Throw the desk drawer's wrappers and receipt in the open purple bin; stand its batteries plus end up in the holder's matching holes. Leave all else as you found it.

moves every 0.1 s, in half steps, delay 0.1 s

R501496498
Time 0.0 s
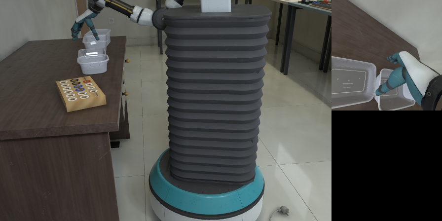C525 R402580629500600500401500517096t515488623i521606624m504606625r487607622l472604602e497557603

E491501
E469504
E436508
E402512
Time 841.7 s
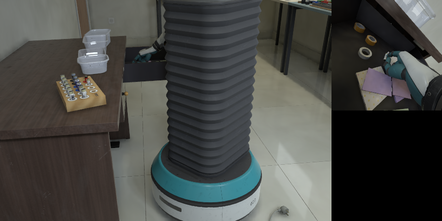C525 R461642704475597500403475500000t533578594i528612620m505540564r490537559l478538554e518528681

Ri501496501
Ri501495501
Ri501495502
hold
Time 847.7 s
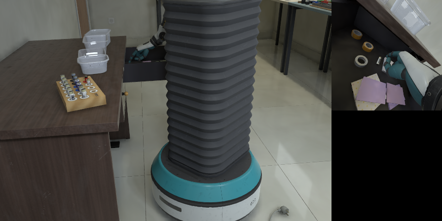C525 R457636701476597500403476500000t533578594i528610622m505540564r490537559l478538554e513520686

R484526483
R491522491
R495514494
R500508496
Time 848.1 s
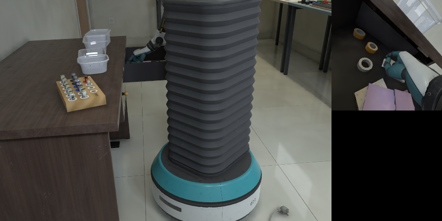C525 R453641699476597500403476500000t533578594i528610622m505540564r490537559l478538554e513526682

R507502497
R514498496
R518496496
R521496497
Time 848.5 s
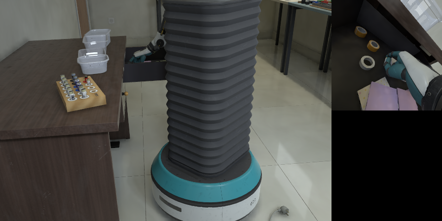C525 R455643699476597500403476500000t533578594i528610622m505540564r490537559l478538554e514527682

R520496495
R518494496501500502500
R509492496
R501490497
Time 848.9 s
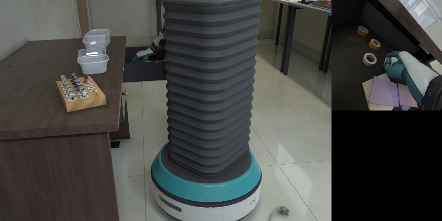C525 R459642699476597500403476500000t533578594i528610622m505540564r490537559l478538554e516527682

R496480500
R500470504
R503462512
R506458519
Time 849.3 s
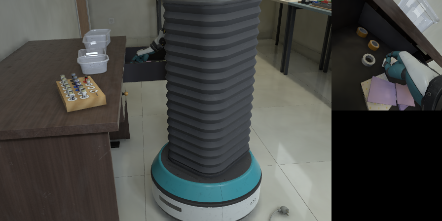C525 R459638700476597500403476500000t533578594i528610622m505540564r490537559l478538554e515522685

R509466520
R507474516
hold
R500490500
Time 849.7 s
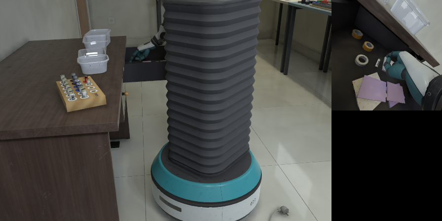C525 R460634703476597500403476500000t533578594i528610622m505540564r490537559l478538554e515517688

hold
hold
hold
R497492499507488501500
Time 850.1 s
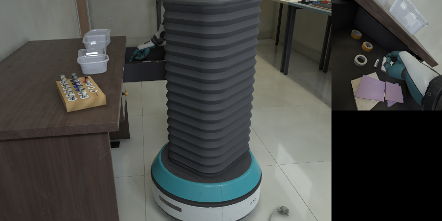C525 R460633703476597500403476500000t533578594i528610622m505540564r490537559l478538554e515517688

R496486502516472502500
R495480504526452504500
R495476504534438507500
R497472503538426507500
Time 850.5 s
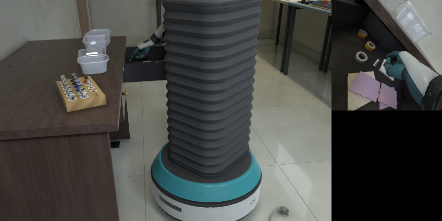C525 R459630705471595509410476463000t533578594i528610622m505540564r490537559l478538554e515516688

R501470502539418509500
R503470501538414507500
R508472499536412506500
R510470498530410504500
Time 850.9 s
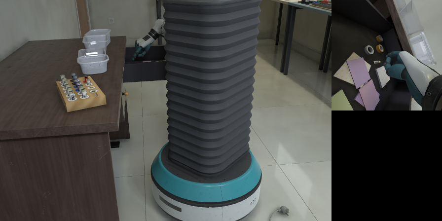C525 R459625706460591513447489416000t533578594i528610622m505540564r490537559l478538554e514515689

R514470498528406503500
R519470498522406501500
R522470499519406498500
R522468499512408492500
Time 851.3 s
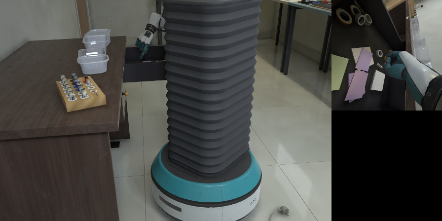C525 R463620706456590500507503400000t533578594i528610622m505540564r490537559l478538554e508514690

R522466499508410490500
R521466502503422488500
R519468503501436487500
R513472501499450487500
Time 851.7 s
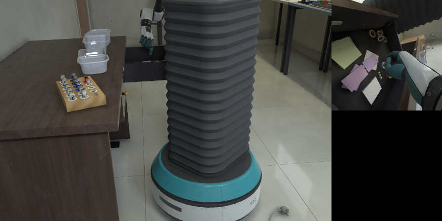C525 R467616707466593484550503414000t533578594i528610622m505540564r490537559l478538554e499513690

R510478498498464490500
R506484495499480494500
hold
hold
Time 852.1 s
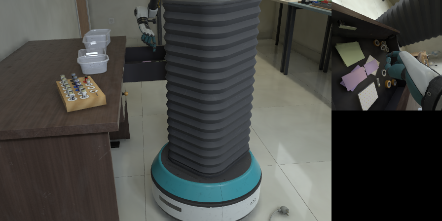C525 R468614707474594478565500424000t533578594i528610622m505540564r490537559l478538554e496513689

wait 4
R501494493
hold
hold
hold
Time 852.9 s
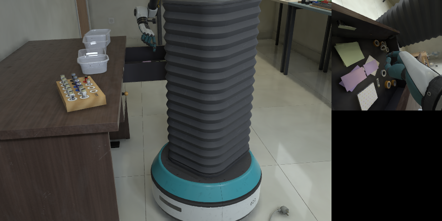C525 R468614707474594478564500424000t533578594i528610622m505540564r490537559l478538554e496512690

Rt500499503
Rt499485516i496499501m500501502
Rt494458529i491498501m501501505r500501501l500500501
Rt489432527i491496502m501503508r500501503l501500502
Rt486431513i492496501m501502507r500502506l501501504
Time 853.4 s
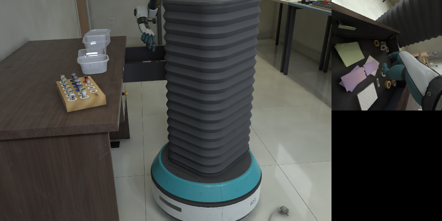C525 R468613707474594478564500424035t525525626i519607623m506542570r490538561l479538556e496512690

Rt488451500i495498501m500502505
Rt493475496
hold
Rt499496499m500501501r500501501l500501501
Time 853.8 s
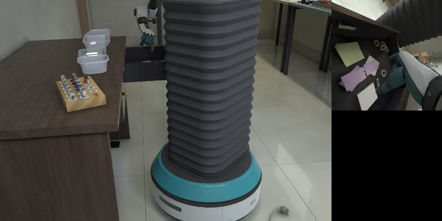C525 R468614707474594478564500424072t515488623i515606624m506543574r490540566l479539559e496512690

hold
R499496494501510497500t499516501i499488502
R496502491502526495500t500512502
R492508488501548488500t500513500i500485501
R489514485501568482500t500510500i500488500
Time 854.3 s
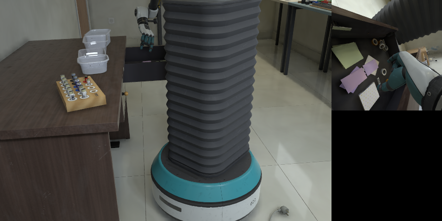C525 R467615706475595484546498411049t515503625i515590626m506544574r490540566l479539559e497513689

R486516484500584476500t500510500i500489500
R484518483497592475500t500503500i500498500
R484516483492598473500t500507500i501494500m500500498r500500498l500500499
R485516485488598473500t500503500i500497500m500499500r499500500l500499500
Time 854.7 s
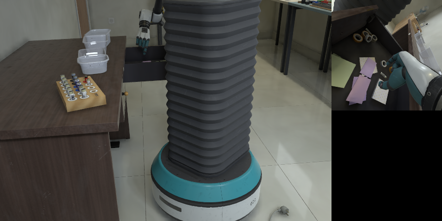C525 R465619704484598493494492400038t515510625i515583626m506544574r490540565l479539559e502516688

R483516488482600471500r500500501
R484516490478598470500t500502500i500496500r500500501
R484516490473598470500t500498500i500499500m500501500l501500500
R484516490472596473500t500500499i500501500
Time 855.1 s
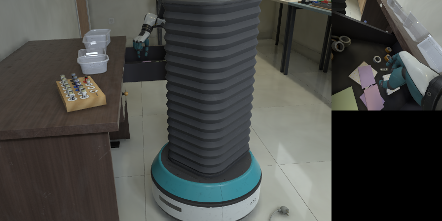C525 R462623702498599485432487428033t515513625i515578626m506543574r490540566l479539560e507520687

R483518492471592474500
R483518492469588475500t500501500
R481518491470576478500
R478518490477564482500
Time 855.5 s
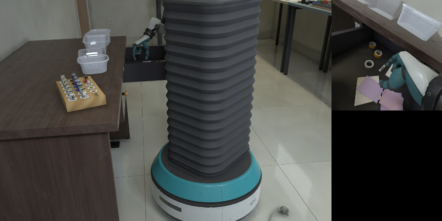C525 R458628700499593463401494486034t515513624i515580626m506544574r490540566l479539559e510523685

R475516489485548487500
R475512489491532491500
R481508491498518495500
R490502493499508498500
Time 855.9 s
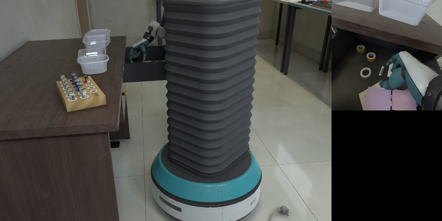C525 R454631699497590458400499506034t515513624i515580626m506544574r490540566l479539559e510524684

hold
R501494497500500500500
hold
hold
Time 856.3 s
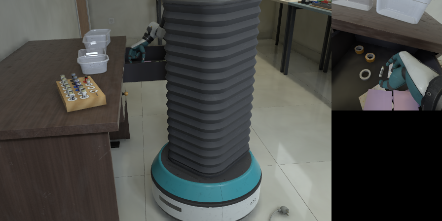C525 R454631699497590457400500507034t515513624i515580626m506544574r490540566l479539559e510525684

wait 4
R501494497
hold
hold
R489510490502502499500
R480524485
R480528480502502499500
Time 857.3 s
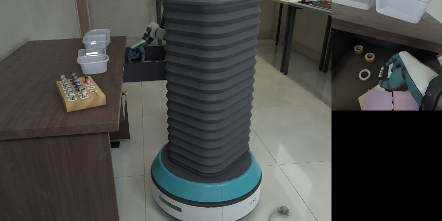C525 R452634698496591458400500508034t515513625i515580626m506544574r490540566l479539559e509528681

R491522484
R499514487
R502510490
R501502493
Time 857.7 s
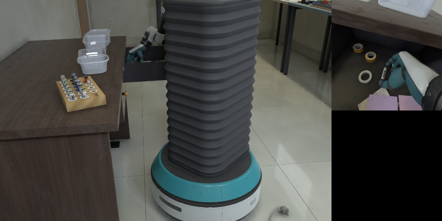C525 R451638696497591458400500508034t516513624i515580626m506544574r490540566l479539559e507533677

hold
hold
R500498496500498500500t499499500
R501494497500494500500
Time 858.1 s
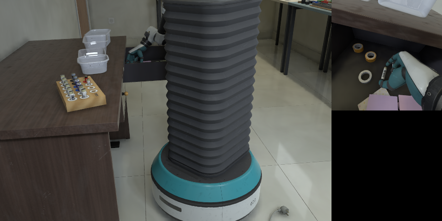C525 R450638696497591458400500508034t516513624i515580626m506544574r490540566l479539559e507534677

R499492498500492500500
R498494496500492500500
hold
R502496495
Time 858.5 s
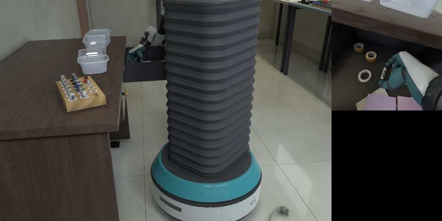C525 R450638696499591458400500503035t515512624i515581626m506544574r490540566l479539559e505536675

hold
Rt499501500
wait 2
Rt500505500i500495500
R502498495
hold
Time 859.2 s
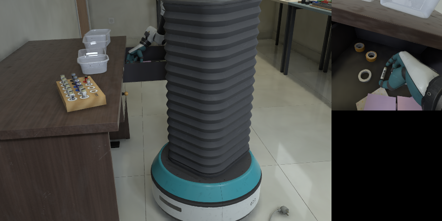C525 R450638696499591458400500503032t516515625i515579626m506544574r490540566l479539559e504536674

Rt499504500i500495500
hold
Rt499504500i500494500
Rt499505500i500494500
Ri500494500
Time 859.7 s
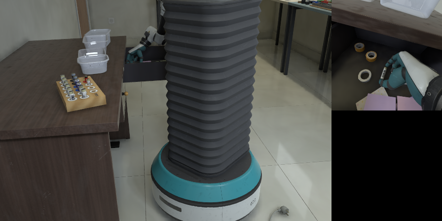C525 R450638696499591458400500503028t516517625i515576626m506544574r490540566l479539559e504536674

R501498493t499505500i500493500
Rt499506499i500493499
Rt499502499i500495499
Rt499506499i500492498m500500499r500500499
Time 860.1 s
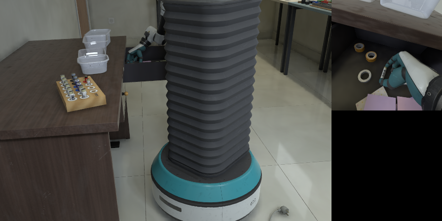C525 R450638696498591458400500503026t516518625i515574626m506544574r490540566l479539559e504536674

Rt500511498i501488497m500500497r500500497l500500498
Rt500513498i501487498l501500497
Rm500500497r500500497
Ri501488498m500500497r500500497l501500497
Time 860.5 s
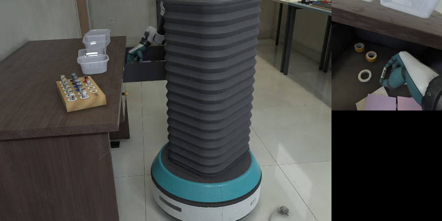C525 R450638696499591458400500503024t516519624i515572625m506544571r490540563l479539557e504536674

Rm500500497r500500497
hold
Rm500500497r500500497l500500498
hold
